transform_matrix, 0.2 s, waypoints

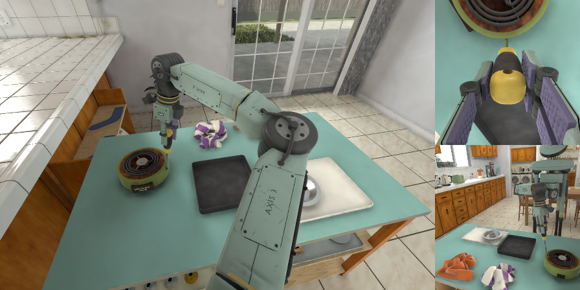R 807 -73 221, 10 16 -98, 77 -64 -2, 31. Base. Head -22 40. Camera 235 -32 642, 71 -29 -64, -37 -93 0
matrix: 0.633 0.768 0.100 0.807 0.752 -0.640 0.156 -0.073 0.184 -0.024 -0.983 0.221; gripper: 0.031
base: 0.000 0.000 0.000
head: -0.383 0.698

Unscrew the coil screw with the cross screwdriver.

matrix: 0.992 0.104 0.071 0.811 0.096 -0.990 0.100 -0.064 0.081 -0.092 -0.992 0.261; gripper: 0.000
base: 0.001 0.000 -0.001
